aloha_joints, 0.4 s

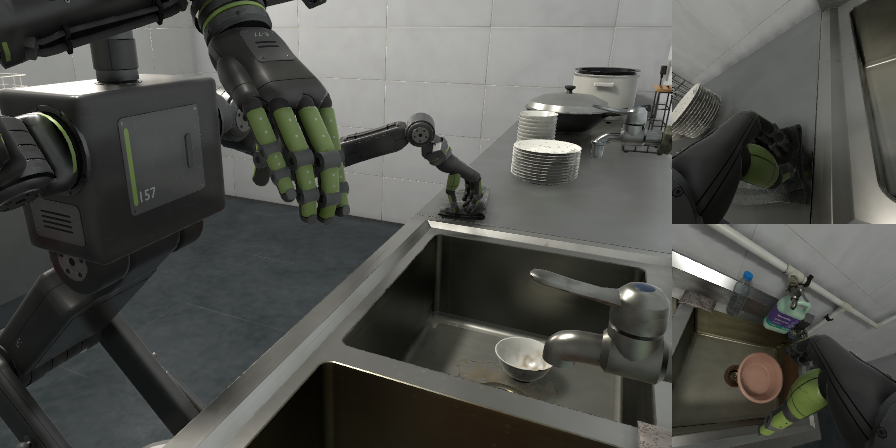R joints 124 46 -89 109 -97 104 -97, 459 -208 1109, 0 0 -100, 91 -42 0, 96, tips 15 -12 123, 21 106 124, 4 106 125, -13 107 122, -28 104 102. L joints -5 59 27 89 46 -71 16, 415 635 820, 3 2 -100, -85 -53 -3, 13, tips 15 -33 124, 21 -61 125, 4 -61 125, -13 -62 122, -28 -64 109. Torso joints 329. Camera 702 -600 1248, -43 83 -35, 89 45 -1
[-0.079, 1.036, 0.477, 1.546, 0.811, -1.234, 0.283, 0.14, 0.015, -0.033, 0.124, 0.021, -0.061, 0.125, 0.004, -0.061, 0.125, -0.013, -0.062, 0.122, -0.028, -0.064, 0.109, 2.160, 0.796, -1.555, 1.905, -1.693, 1.808, -1.688, 1.00, 0.015, -0.012, 0.123, 0.021, 0.106, 0.124, 0.004, 0.106, 0.125, -0.013, 0.107, 0.122, -0.028, 0.104, 0.102, 0.329]

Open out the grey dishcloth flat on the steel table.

[-0.097, 1.027, 0.492, 1.559, 0.809, -1.238, 0.284, 0.53, 0.015, -0.013, 0.123, 0.021, -0.081, 0.124, 0.004, -0.080, 0.124, -0.013, -0.074, 0.122, -0.027, -0.076, 0.109, 2.160, 0.795, -1.555, 1.904, -1.693, 1.808, -1.687, 1.00, 0.015, -0.012, 0.123, 0.021, 0.106, 0.124, 0.004, 0.106, 0.125, -0.013, 0.107, 0.122, -0.028, 0.104, 0.102, 0.329]
